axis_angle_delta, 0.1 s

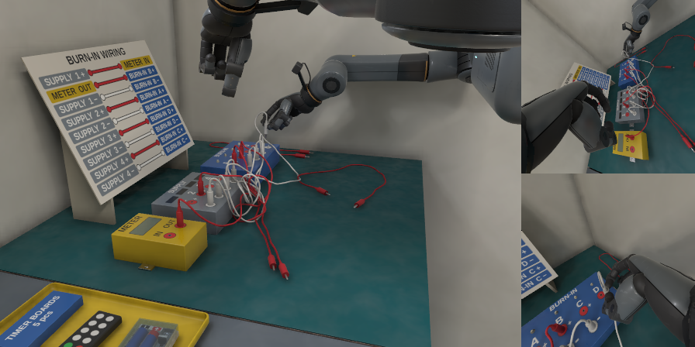R 578 -411 101, 54 45 -71, 52 -84 -13, 0, tips 16 36 108, 25 58 110, 6 45 62, -14 44 55. L 502 99 292, 17 -1 -99, -48 87 -9, 7, tips 17 -30 108, 25 -63 109, 6 -44 75, -13 -40 66. Base. Camera 252 762 424, 26 -90 -35, -96 -28 0

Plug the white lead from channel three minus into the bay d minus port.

right position: 0.0 -0.1 0.0; rotation: -0.81 -0.22 -0.54 0.1; thumb: 0.3 1.2 -0.6; index: -0.1 -1.2 -0.8; middle: 0.0 0.0 0.0; ring: 0.0 -0.1 0.1
left position: 0.0 0.0 0.0; gripper: 0.7; thumb: 0.0 0.0 0.0; index: 0.0 0.0 0.0; middle: 0.0 0.0 0.0; ring: 0.0 0.0 0.0
base: 0.0 0.0 0.0
